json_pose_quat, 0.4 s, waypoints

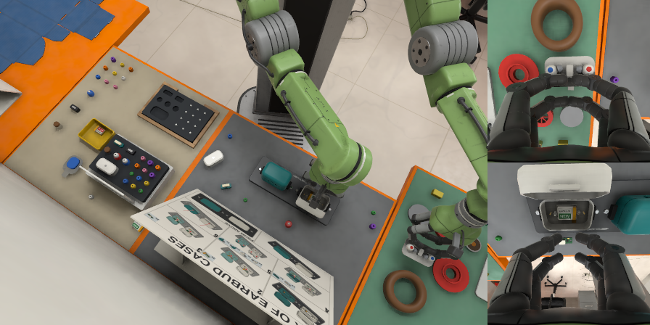R 474 78 59, -16 8 -98, -42 -91 0, 19, tips 18 -17 147, 18 18 147, -18 17 147, -18 -17 147. L 605 318 63, 28 -13 -95, -42 -91 0, 4, tips 19 11 131, 18 -9 131, -18 -6 130, -18 6 130. Base. Camera 741 -102 853, -35 -4 -94, -11 99 0
{"right": {"position": [0.474, 0.078, 0.059], "rotation": [0.021, -0.973, 0.214, 0.086], "gripper": 0.019, "thumb": [0.018, -0.017, 0.147], "index": [0.018, 0.018, 0.147], "middle": [-0.018, 0.017, 0.147], "ring": [-0.018, -0.017, 0.147]}, "left": {"position": [0.605, 0.318, 0.063], "rotation": [0.036, 0.964, -0.213, 0.152], "gripper": 0.004, "thumb": [0.019, 0.011, 0.131], "index": [0.018, -0.009, 0.131], "middle": [-0.018, -0.006, 0.130], "ring": [-0.018, 0.006, 0.130]}, "base": [0.000, 0.000, 0.000]}

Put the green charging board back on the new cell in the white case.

{"right": {"position": [0.429, 0.101, 0.050], "rotation": [0.003, -0.976, 0.217, 0.008], "gripper": 0.017, "index": [0.018, 0.016, 0.146]}, "left": {"position": [0.604, 0.319, 0.064], "rotation": [0.035, 0.964, -0.213, 0.153], "gripper": 0.000, "thumb": [0.019, 0.007, 0.129], "index": [0.017, -0.003, 0.128], "middle": [-0.018, -0.003, 0.128], "ring": [-0.018, 0.003, 0.128]}}
